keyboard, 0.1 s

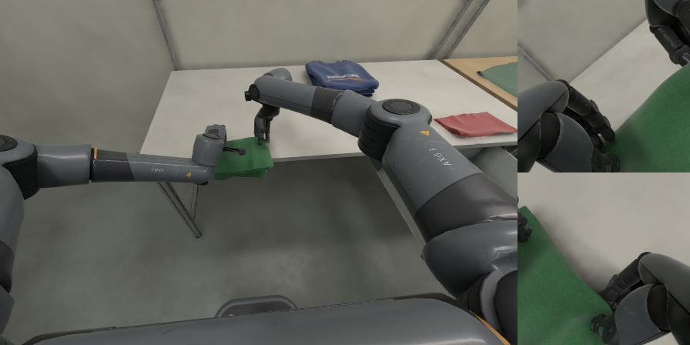R 6 506 544, -5 83 -55, -22 53 82, 1, tips 19 43 122, 25 60 125, 6 60 127, -13 50 121. L -136 510 529, -4 94 34, 11 35 -93, 13, tips 17 -32 123, 25 -61 124, 6 -62 125, -14 -62 121. Base. Head -5 52. Camera 1365, 0 79 62, 100 0 0

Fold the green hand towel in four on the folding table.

R> d1 f1 w3 i1 x1 L> a1 w6
